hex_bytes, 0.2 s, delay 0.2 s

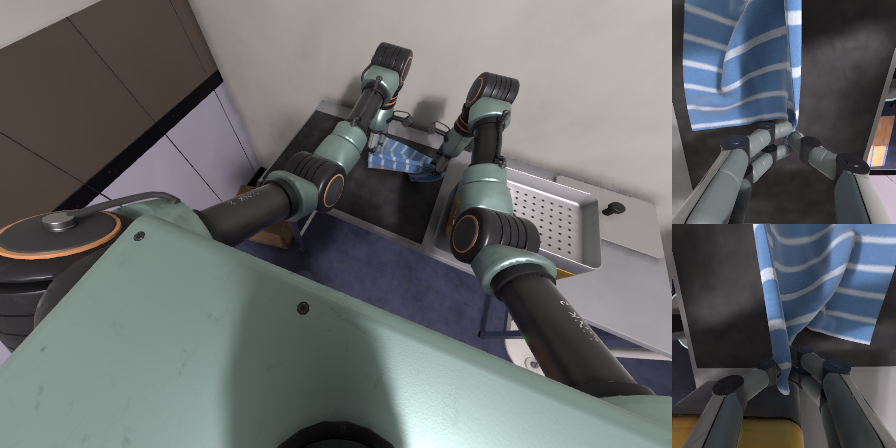R 294 527 447, -12 99 -2, 43 7 90, 0, tips 0 -5 145, 12 3 146, -12 4 147. L 119 513 525, -1 100 -2, -44 -2 -90, 0, tips 0 12 143, 12 1 145, -12 4 144. Base. Camera 1426, 0 89 45, 100 0 0

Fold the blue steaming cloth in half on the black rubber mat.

7FE7F97FC800800800FFF800800800800800800800800800809805806800800800FFA800800800800800800800800800800800800
